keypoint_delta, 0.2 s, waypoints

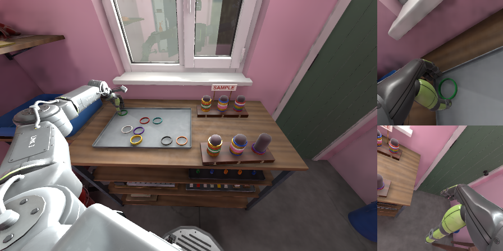R 521 154 163, 0 100 0, 39 0 92, 96, tips 15 -12 123, 21 106 124, 4 106 125, -13 107 122, -28 104 102. L -428 469 657, 0 100 -1, 20 -1 -98, 62, tips 15 -8 125, 21 -85 125, 4 -85 126, -13 -86 122, -26 -84 111. Base. Head 23 43. Camera 509, 0 68 73, 100 0 0

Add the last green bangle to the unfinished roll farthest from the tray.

R500500500500500500500500500 L500510499t500500500i500500500m500500500r500500500l499496498 B500500500
